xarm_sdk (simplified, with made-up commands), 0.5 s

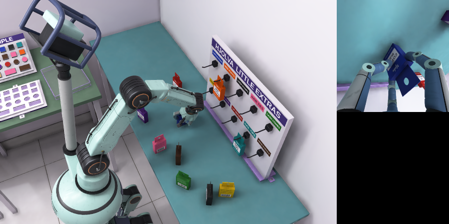R 474 124 887, 0 41 -91, -1 91 41, 47, tips 0 -10 147, 38 19 147, -38 19 148. Base. Camera -35 -839 2231, 26 59 -76, 91 -42 -2
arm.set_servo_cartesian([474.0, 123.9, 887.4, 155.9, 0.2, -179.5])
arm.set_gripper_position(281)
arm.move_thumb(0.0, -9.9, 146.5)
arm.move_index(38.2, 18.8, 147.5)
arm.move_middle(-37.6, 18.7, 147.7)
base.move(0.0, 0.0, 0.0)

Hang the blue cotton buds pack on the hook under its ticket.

arm.set_servo_cartesian([477.3, 126.5, 911.5, 155.8, 0.2, -187.8])
arm.set_gripper_position(191)
arm.move_index(22.2, 15.1, 145.4)
arm.move_middle(-22.7, 14.9, 145.6)
